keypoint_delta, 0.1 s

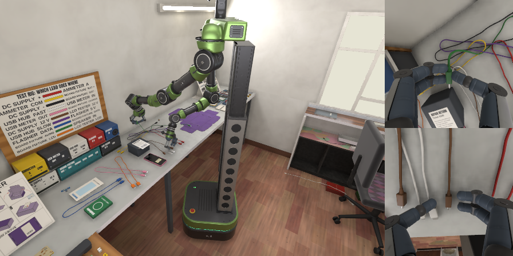R -147 946 1318, 4 100 3, 47 -4 88, 35, tips 0 -30 131, 12 22 130, -12 22 131. L -434 814 1459, -31 93 17, 90 23 36, 5, tips 0 12 128, 12 -10 130, -12 -10 131. Base. Camera 1757, 1 50 86, 100 -2 0

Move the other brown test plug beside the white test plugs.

R496464517504499505495499496t500507499i500500500m500500500 L500500500496499498505501502t500497498i500504498m500504498 B500500500
